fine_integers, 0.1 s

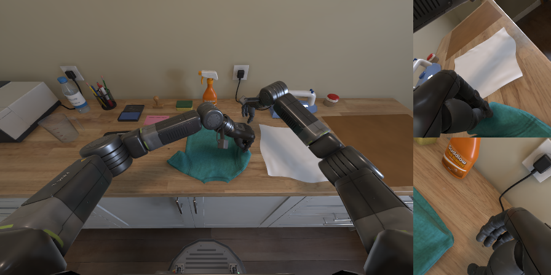R 644 -197 988, 0 0 -100, 98 21 0, 35, tips 15 22 124, 21 71 125, 4 71 125, -13 72 121, -27 74 109. L 445 -148 998, 2 -17 -98, -13 98 -18, 0, tips 12 -52 122, 21 -47 124, 3 -53 127, -13 -47 122, -27 -49 109. Base. Head 0 48. Camera 73 -2 1480, 67 0 -74, 0 -100 0
64420,-19749,98830,-19749,-24419,-41,3458,1494,2172,12449,2091,7131,12537,393,7129,12527,-1266,7172,12145,-2731,7407,10900,44456,-14805,99786,-2111,31121,-2749,0,1248,-5208,12194,2147,-4659,12434,287,-5299,12689,-1267,-4701,12165,-2713,-4865,10876,0,0,0,-14,8355

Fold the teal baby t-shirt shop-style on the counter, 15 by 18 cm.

64338,-19759,98782,-19752,-24412,-39,3499,1467,2091,12439,2095,7203,12498,395,7135,12524,-1270,7178,12142,-2710,7377,10882,44417,-13993,100032,-1827,31051,-3297,0,2246,-9238,9217,1724,-2156,10898,547,-3508,11615,-1263,-4751,12155,-2708,-4952,10963,2,-8,0,-44,8336
